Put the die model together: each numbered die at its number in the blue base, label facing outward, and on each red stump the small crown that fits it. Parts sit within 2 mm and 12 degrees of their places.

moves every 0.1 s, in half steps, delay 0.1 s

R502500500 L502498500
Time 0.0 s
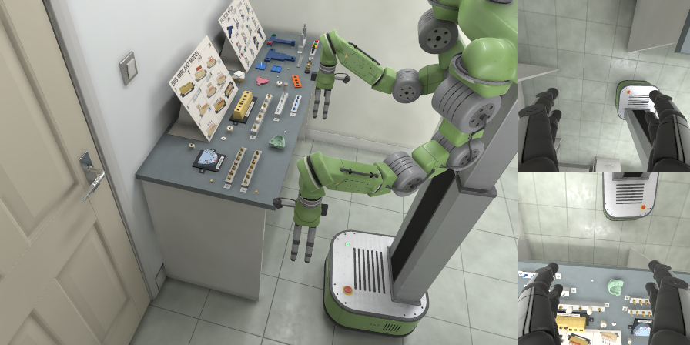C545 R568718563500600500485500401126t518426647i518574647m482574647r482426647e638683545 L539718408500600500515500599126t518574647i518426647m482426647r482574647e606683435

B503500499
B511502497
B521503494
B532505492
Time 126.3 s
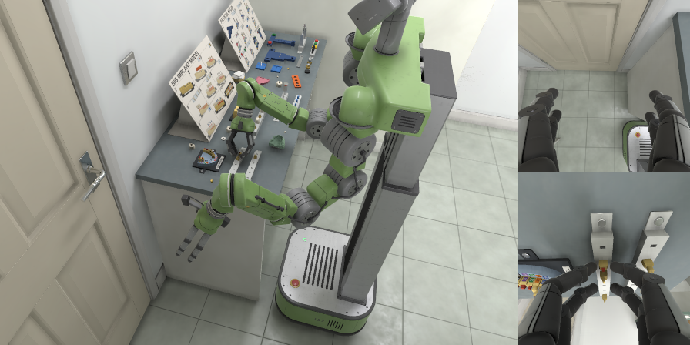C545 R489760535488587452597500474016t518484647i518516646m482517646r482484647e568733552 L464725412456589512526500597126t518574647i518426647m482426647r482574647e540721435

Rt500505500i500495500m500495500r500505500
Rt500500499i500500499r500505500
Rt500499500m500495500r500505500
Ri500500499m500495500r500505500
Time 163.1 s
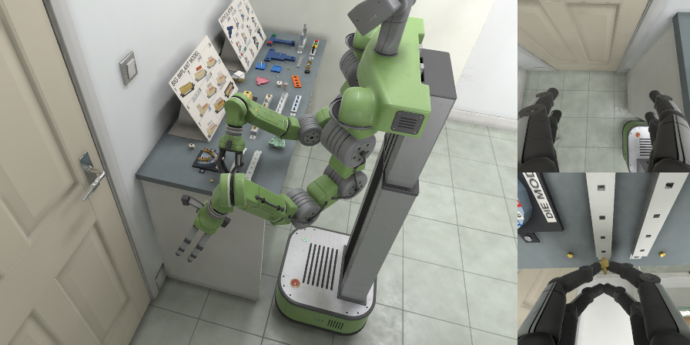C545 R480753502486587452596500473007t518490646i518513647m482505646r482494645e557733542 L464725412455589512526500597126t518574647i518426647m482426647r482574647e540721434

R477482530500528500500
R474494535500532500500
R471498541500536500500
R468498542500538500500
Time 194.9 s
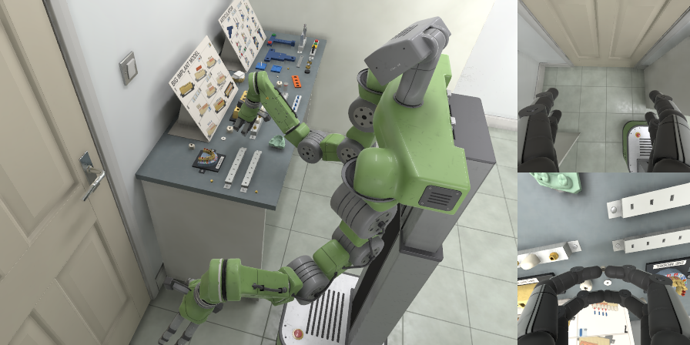C545 R490751559477597511458500409003t518491631i518509631m482506629r482494629e558730514 L463725353455589512526500597126t518574647i518426647m482426647r482574647e539721375

R411498450500508502500
R416498453500506502500
R423498459502506502500
R432496463502506502500
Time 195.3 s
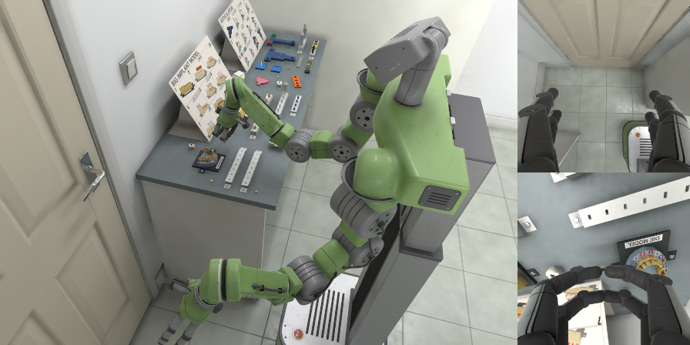C545 R471751548478597512453500412003t518491631i518509631m482506629r482494629e546727511 L463725353455589512526500597126t518574647i518426647m482426647r482574647e539721376

R440498466500506502500
R447500470
R454504476500504502500
R467510483
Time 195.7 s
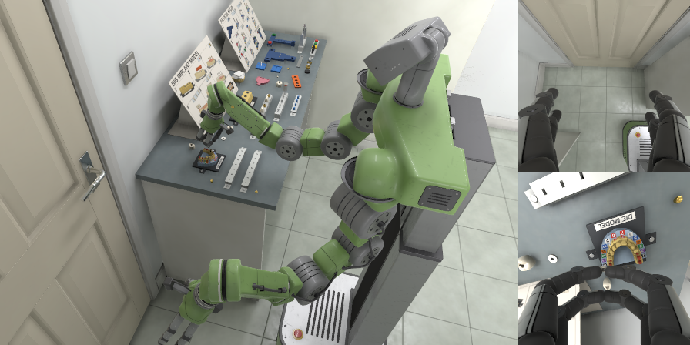C545 R457751541478597513449500414003t518491631i518509631m482506629r482494629e537722509 L463725353455589512526500597126t518574647i518426647m482426647r482574647e539721375

R482516490
R493520494
R500518500
R502512500
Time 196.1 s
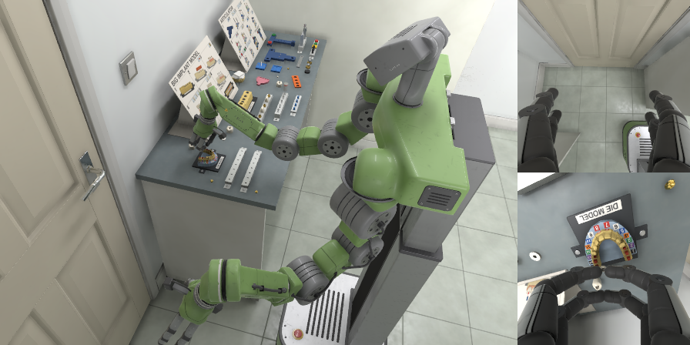C545 R452754538478597513448500414003t518491631i518509631m482506629r482494629e535721508 L463725353455589512526500597126t518574647i518426647m482426647r482574647e539721375

R504506501
R502500500
hold
hold
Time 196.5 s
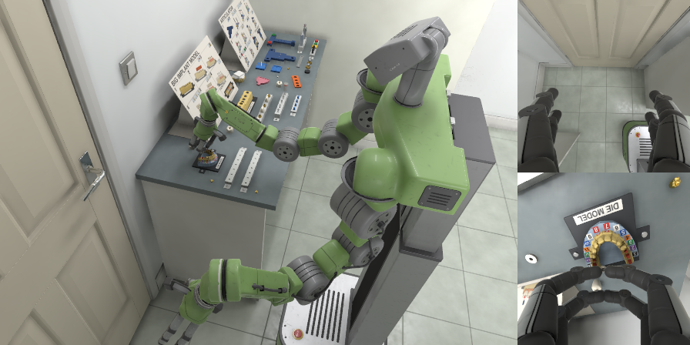C545 R452756538477597513449500414003t518491631i518509631m482506629r482494629e535722508 L463725353455589512526500597126t518574647i518426647m482426647r482574647e539721375

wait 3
R509498504502500500500
R515498507506498501500
R517500508506498501500
R515504505506498501500
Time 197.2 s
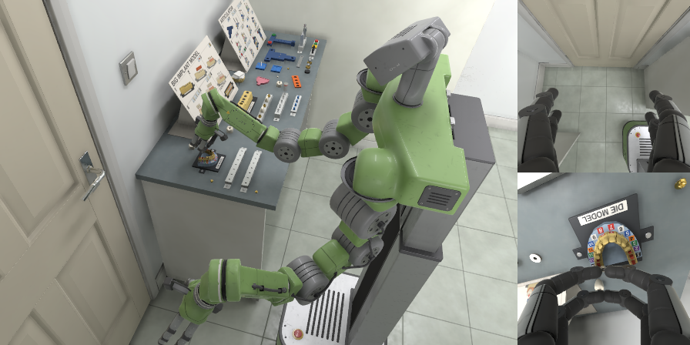C545 R454756539477596515449502414003t518491631i518509631m482506629r482494629e536723507 L463725353456589512526500597126t518574647i518426647m482426647r482574647e539721375

R511506505
R506508501
R502506502502500500500
R502508500
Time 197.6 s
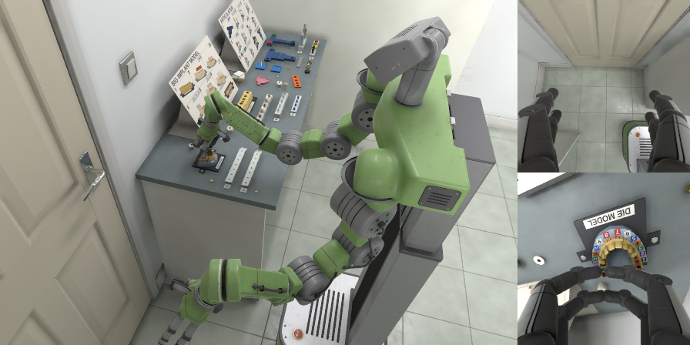C545 R455757540476596517450503414003t518491631i518509631m482506629r482494629e538725507 L463725353455589512526500597126t518574647i518426647m482426647r482574647e539721375

R502506500
R502506500
R504504501
R504504501
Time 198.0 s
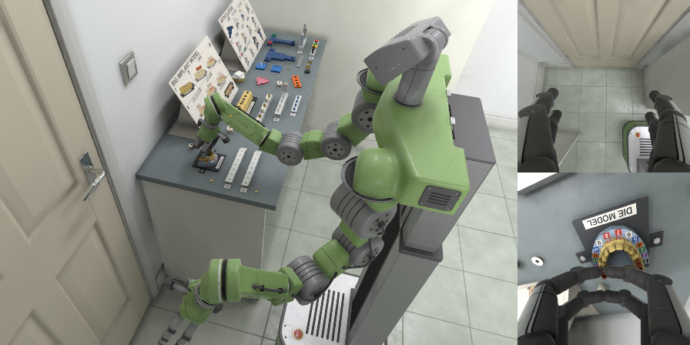C545 R455758540476595518450504414003t518491631i518509631m482506629r482494629e539726506 L463725353455589512526500597126t518574647i518426647m482426647r482574647e539721375

hold
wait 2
R502500500t500502498i500495497m500497498r500503498
R502498500498500500500t500500499i500499500m500499500r500501500
R500494502496500499500t500499500i500501500m500501500r500499500
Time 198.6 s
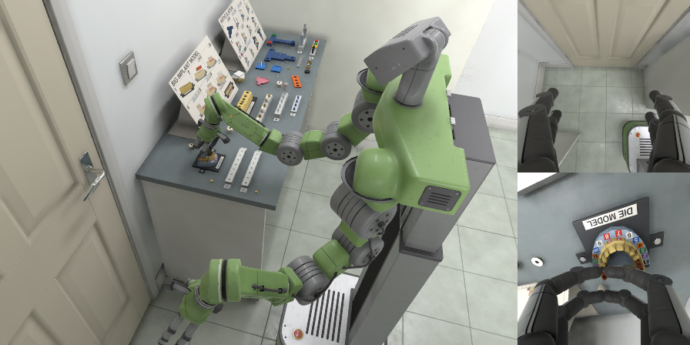C545 R455759540476596518450504414003t518490631i518509631m482506629r482494629e539726507 L463725353455589512526500597126t518574647i518426647m482426647r482574647e539721375

R499488504494500499500t500498500i500502500m500502500r500498500
Rt500497500i500503500m500502499r500498499
Rt500494500i500506500m500507500r500493500
Rt500496500m500507501r500493501
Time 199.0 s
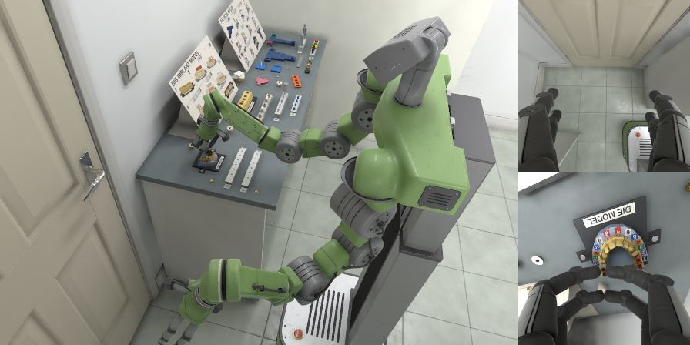C545 R455757541477596515450502414006t518488630i518511631m482508629r482492629e537724508 L463725353455589512526500597126t518574647i518426647m482426647r482574647e539721375

hold
R502498500t500505500i500496500m500498501r500502501
R502494502498500500500t500507500m500496501r500504501
R499492504496502499500i500495500m500495500r500505500
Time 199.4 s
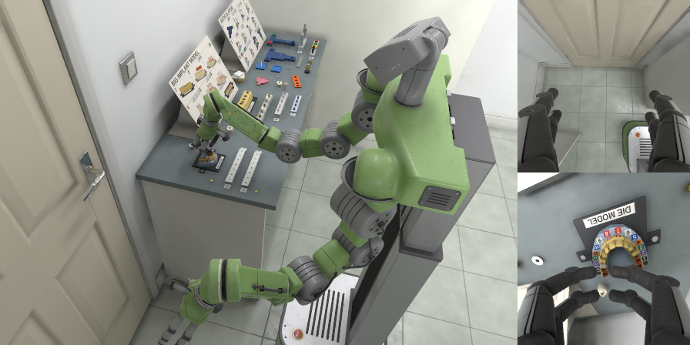C545 R455757541477596515450502414013t518485630i518515631m482514630r482486630e537724508 L463725353455589512526500597126t518574647i518426647m482426647r482574647e539721375

Rt500504500i500495500m500495500r500505500
R502500500t500503500i500495500m500495500r500505500
R504504501t500503500i500495500m500495500r500505500
R502508500t500504500i500496500
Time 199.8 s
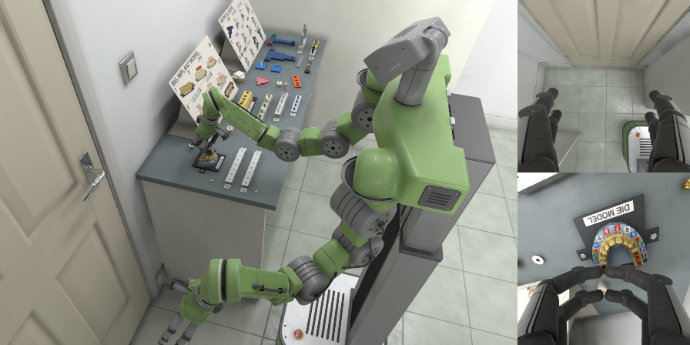C545 R454757541478597514449500414000t518492631i518508631m482508631r482492631e537723508 L463725353455589512526500597126t518574647i518426647m482426647r482574647e539721375

R502510500t500501499i500497498m500497498r500504498
R502514500t500503498i500493496m500493496r500507496
R502514500t500505496i500490494m500490494r500510494
R502512500
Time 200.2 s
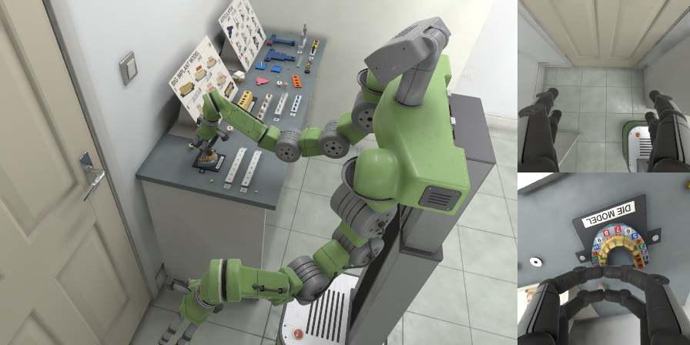C545 R454758541478597514449500414000t518494630i518506630m482506631r482494631e537724508 L463725353455589512526500597126t518574647i518426647m482426647r482574647e539721375

R504512501i500492496
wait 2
R504506501t500503499i500493497m500493495r500507495
R504502499t500498500i500500499m500499497r500500497
R504498501t500492502i500507501m500507500r500493500
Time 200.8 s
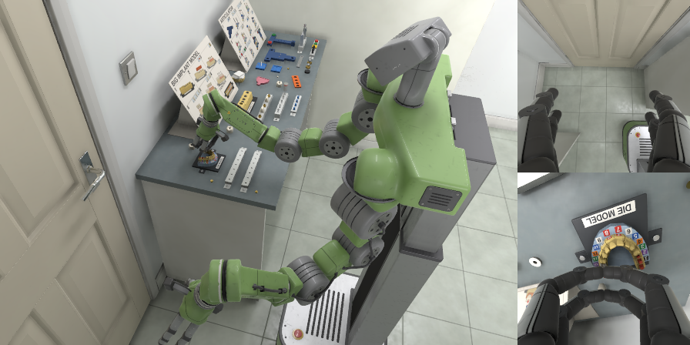C545 R454758541478597514449500414000t518494629i518506629m482506631r482494631e537724508 L463725353455589512526500597126t518574647i518426647m482426647r482574647e539722375

R502492500t500491502i500510501m500510500r500490500
R502482500t500492502r500492501
R503472497500498502500i500505501m500505501
R505470485498492500500
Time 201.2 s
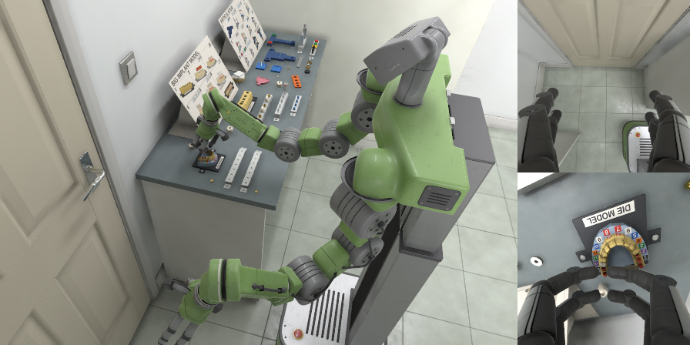C545 R454757541478597513449500414012t518486631i518513630m482514630r482486630e537723508 L463725353456589512526500597126t518574647i518426647m482426647r482574647e539721375

R506472471499484496500
R506482454499476494500
R507492440499468494500
R511500433497464493500
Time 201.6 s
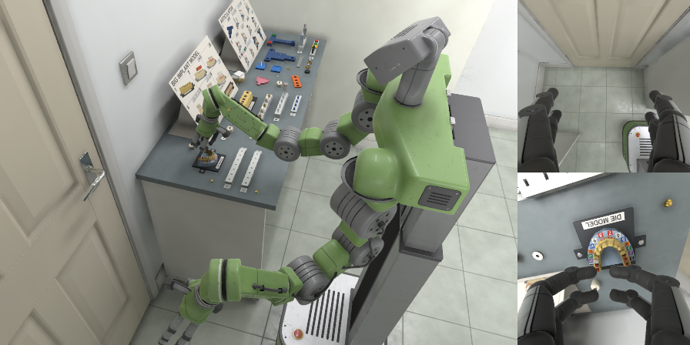C545 R455752535479597511458501409015t518484631i518515631m482515631r482485630e536722507 L463725353455589512526500597126t518574647i518426647m482426647r482574647e539721375

R511498429498462491500
R512500427498462491500
R510500424498462491500
R511504429498464491500
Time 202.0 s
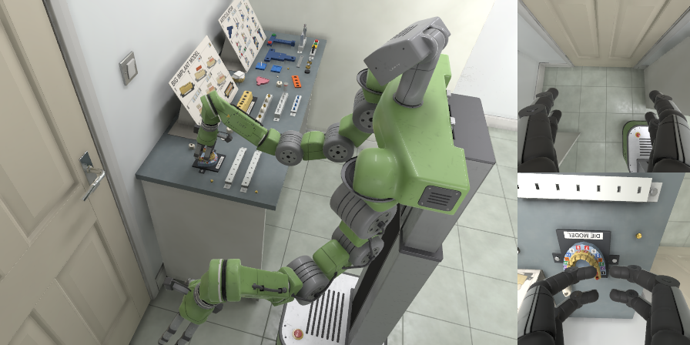C545 R457752521482598505483501401015t518484631i518515631m482515631r482485630e537722502 L463725353455589512526500597126t518574647i518426647m482426647r482574647e539721375

R512504437497466493500
R511518449497472493500
R509532459499478496500
R507544477498486498500
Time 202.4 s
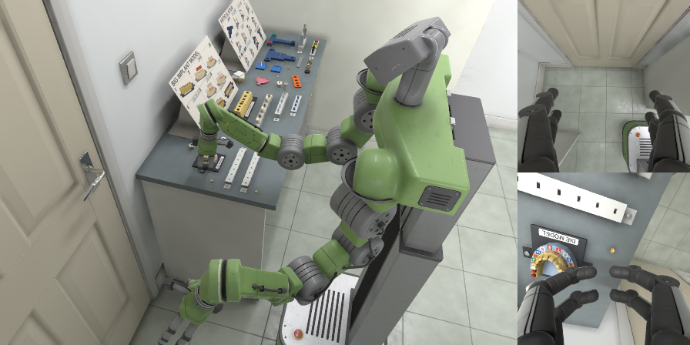C545 R459754507486599500507501400015t518484631i518515631m482515631r482485630e538722497 L463725353456589512526500597126t518574647i518426647m482426647r482574647e539721375

R504542491
R502532498
R502522500
R502510500
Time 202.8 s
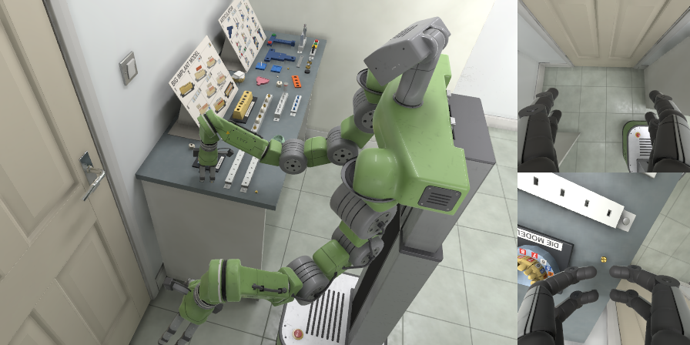C545 R460762504488599498513500401015t518484631i518515631m482515631r482485630e540726496 L463725353456589512526500597126t518574647i518426647m482426647r482574647e539721375

hold
hold
hold
R502500502
hold
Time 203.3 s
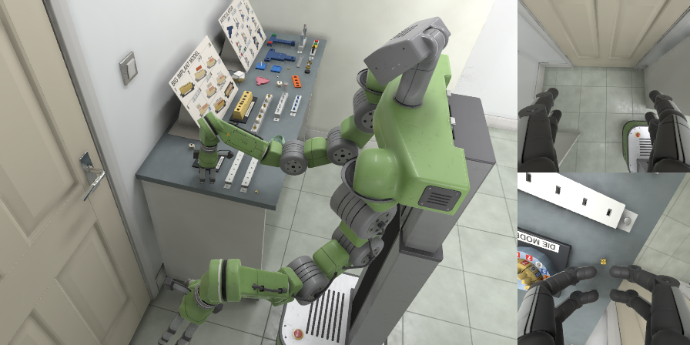C545 R460764504488599498513500401015t518484631i518515631m482515631r482485630e540727496 L463725353455589512526500597126t518574647i518426647m482426647r482574647e539721375

hold
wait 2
R502508498
R504518499500498500500
R504524499
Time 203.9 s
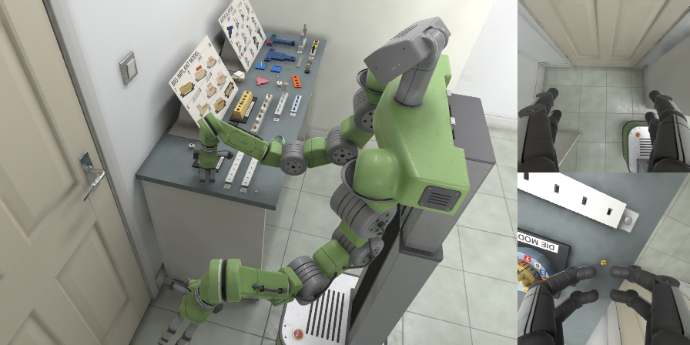C545 R460765504488599498513500401015t518484631i518515631m482515631r482485630e540727496 L463725353455589512526500597126t518574647i518426647m482426647r482574647e539721375

R504524501
R502518500
R502512500
R502506500
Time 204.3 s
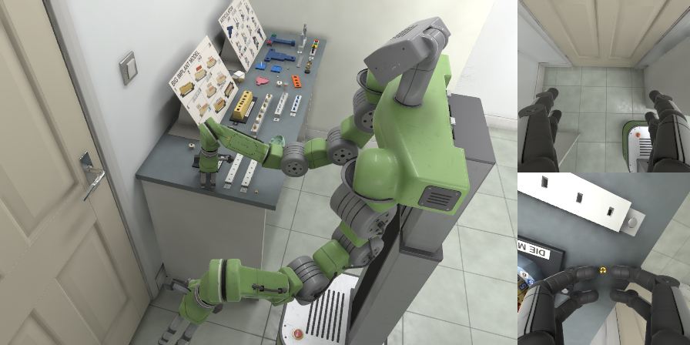C545 R460770504488599498514500401015t518484631i518515631m482515631r482485630e541729495 L463725353455589512526500597126t518574647i518426647m482426647r482574647e539721375

hold
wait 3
R502496500i500501500
R502492500t500501500
hold
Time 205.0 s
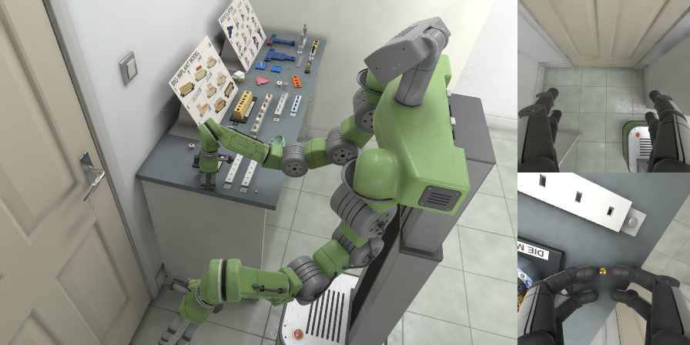C545 R460770503488599498514500401015t518484631i518515631m482515631r482485630e541729495 L463725353455589512526500597126t518574647i518426647m482426647r482574647e539721375

hold
R504500501
Rt500499500
hold
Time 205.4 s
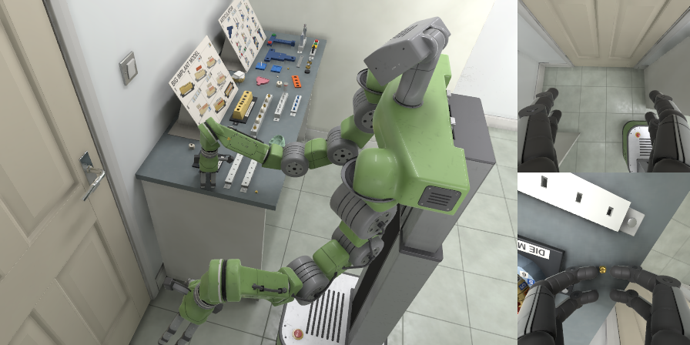C545 R460769503488599498514500401015t518485631i518516631m482515631r482485630e541729495 L463725353455589512526500597126t518574647i518426647m482426647r482574647e539721375

hold
hold
R502498502
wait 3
Rt500505500i500495500m500495500r500505500
hold
Rt500505500i500495500m500495500r500505500
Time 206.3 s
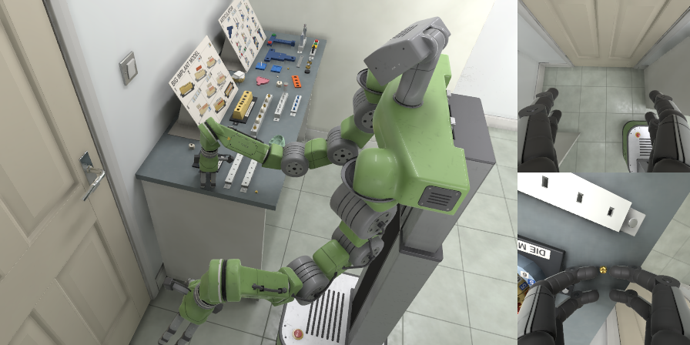C545 R460769504488599498514500401012t518486631i518514631m482514631r482487631e541729495 L463725353455589512526500597126t518574647i518426647m482426647r482574647e539721375

Rt500504500i500495500m500495500r500505500
Rt500503500i500495500m500495500r500505500
Rt500498500i500499500m500495500r500505500
Rt500500499i500498499m500499499r500501499
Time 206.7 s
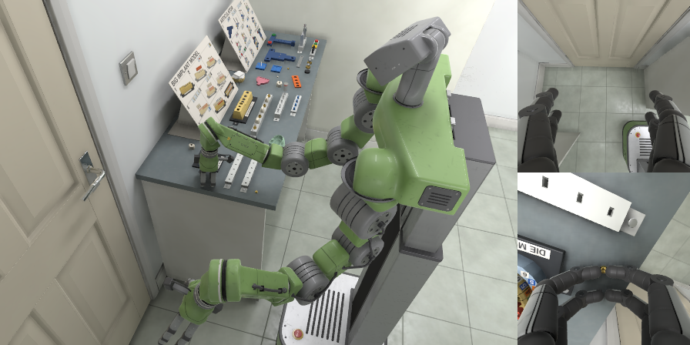C545 R460769504488599498514500401004t518490631i518510631m482508631r482492631e541729495 L463725353455589512526500597126t518574647i518426647m482426647r482574647e539721375

Rt500502498i500495497m500497497r500503498
Rt500506497i500493496m500494495r500506496
Ri500492495m500493495r500507495
Rt500506497i500491495m500493496r500507496
hold
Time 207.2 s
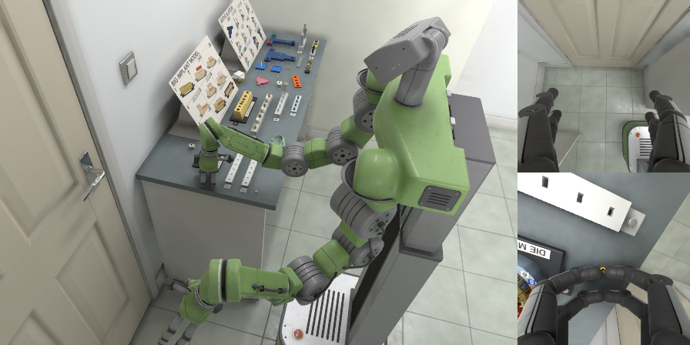C545 R460769504488599498514500401004t518490631i518510631m482506629r482494629e541729495 L463725353455589512526500597126t518574647i518426647m482426647r482574647e539721375

R502494502
R502488502
R502478500
R504468501
